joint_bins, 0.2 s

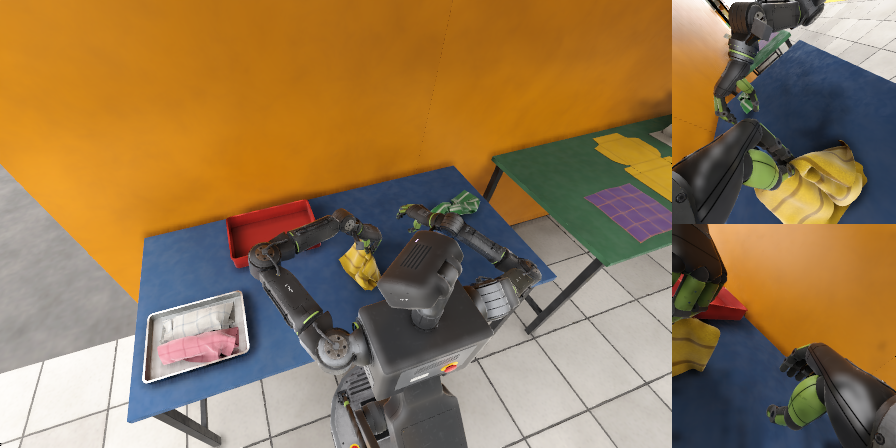R joints 27 59 -22 126 45 -56 28, 501 -228 938, 40 16 -90, 85 32 43, 52, tips 15 13 124, 21 81 125, 4 80 125, -13 81 122, -27 83 109. L joints 100 25 -99 99 110 -49 -20, 424 -45 931, 0 0 -100, -3 100 0, 0, tips 15 -37 125, 22 -51 126, 6 -50 126, -12 -47 121, -28 -49 110. Torso joints 349. Base. Camera -243 296 1909, 64 -20 -74, -31 -95 -2

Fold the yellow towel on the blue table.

137 129 122 122 147 130 112 228 128 111 128 128 143 129 128 145 129 128 145 128 128 141 124 130 129 126 133 122 132 132 0 128 128 128 128 128 128 128 128 128 128 128 128 128 128 128 128 128 128 128
